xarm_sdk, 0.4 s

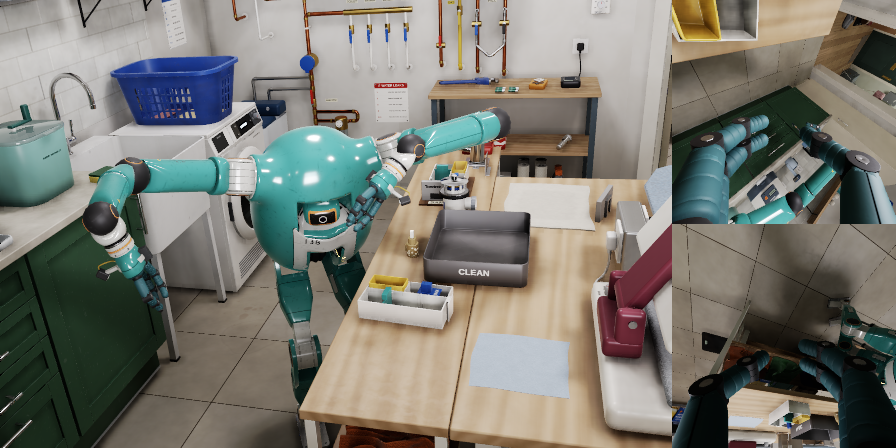R 525 -484 145, 0 34 -94, -100 6 2, 32, tips 0 -25 145, 12 24 147, -12 25 147. L 470 2 228, 26 -76 -59, 68 -29 67, 34, tips 0 26 145, 12 -25 146, -12 -25 147. Base. Camera 1933 -365 899, -89 20 -41, 25 96 -8
right.set_servo_cartesian([525.3, -484.4, 144.6, 178.6, 19.9, -93.9])
right.set_gripper_position(217)
right.move_thumb(0.0, -24.9, 145.1)
right.move_index(11.5, 23.9, 146.6)
right.move_middle(-11.5, 24.9, 147.0)
left.set_servo_cartesian([469.7, 2.4, 227.6, 131.4, 26.5, 40.2])
left.set_gripper_position(228)
left.move_thumb(0.0, 26.1, 145.4)
left.move_index(11.5, -24.7, 146.5)
left.move_middle(-11.5, -25.0, 146.7)
base.move(0.0, 0.0, 0.0)

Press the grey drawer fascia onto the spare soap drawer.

right.set_servo_cartesian([525.0, -483.8, 145.1, 178.6, 19.8, -93.9])
right.set_gripper_position(220)
right.move_thumb(0.0, -25.2, 145.2)
right.move_index(11.5, 24.2, 146.7)
right.move_middle(-11.5, 25.0, 146.9)
left.set_servo_cartesian([469.2, 3.1, 227.7, 131.3, 26.5, 40.1])
left.set_gripper_position(227)
left.move_thumb(0.0, 26.7, 145.3)
left.move_index(11.5, -24.1, 146.6)
left.move_middle(-11.5, -24.9, 146.7)
base.move(-0.1, -0.1, -0.2)
